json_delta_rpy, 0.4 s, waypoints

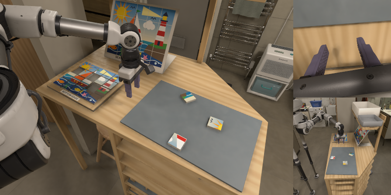R 664 53 61, -1 0 -100, -100 -8 1, 54. Base. Camera 222 -266 539, 62 36 -69, 50 -87 -1

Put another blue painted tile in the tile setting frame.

{"arm": {"position": {"x": 11.3, "y": -115.4, "z": -0.4}, "rotation": {"roll": -0.2, "pitch": -0.4, "yaw": -32.1}}}
